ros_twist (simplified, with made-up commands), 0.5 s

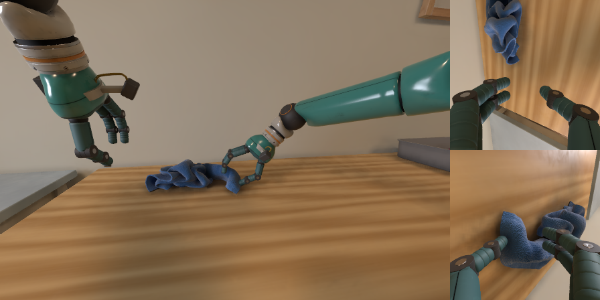R 635 -108 45, 14 65 -75, 13 74 66, 52, tips 0 -36 145, 12 34 146, -12 34 146. L 527 161 176, 47 0 -88, -88 0 -47, 44, tips 0 31 146, 12 -30 147, -12 -30 147. Base. Head -9 17. Camera 200 -14 263, 94 -14 -30, -15 -99 0

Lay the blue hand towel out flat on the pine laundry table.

right_twist: {linear: {x: -0.016, y: 0.002, z: -0.011}, angular: {x: -0.59, y: -0.03, z: 0.14}}
right_gripper: {position: 0.047}
right_thumb: {thumb_x: 0.000, thumb_y: 0.002, thumb_z: 0.001}
right_index: {index_x: 0.000, index_y: -0.002, index_z: 0.001}
right_middle: {middle_x: 0.000, middle_y: -0.002, middle_z: 0.001}
left_twist: {linear: {x: 0.000, y: 0.000, z: 0.000}, angular: {x: 0.00, y: 0.00, z: 0.00}}
left_gripper: {position: 0.044}
left_thumb: {thumb_x: 0.000, thumb_y: 0.000, thumb_z: 0.000}
left_index: {index_x: 0.000, index_y: 0.000, index_z: 0.000}
left_middle: {middle_x: 0.000, middle_y: 0.000, middle_z: 0.000}
cmd_vel: {linear: {x: 0.000, y: 0.000}, angular: {z: 0.000}}
head: {pan: 0.00, tilt: 0.00}
